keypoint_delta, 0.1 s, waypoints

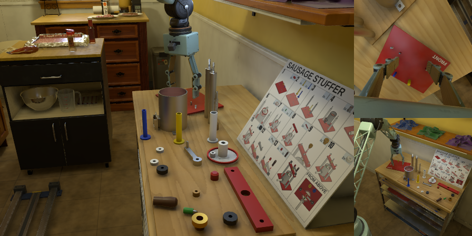R 27 453 1290, 6 100 1, -79 4 61, 104. Base. Camera 1378, 0 41 91, 100 1 0

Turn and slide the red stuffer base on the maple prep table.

R507520502485506495486495497 B500499500
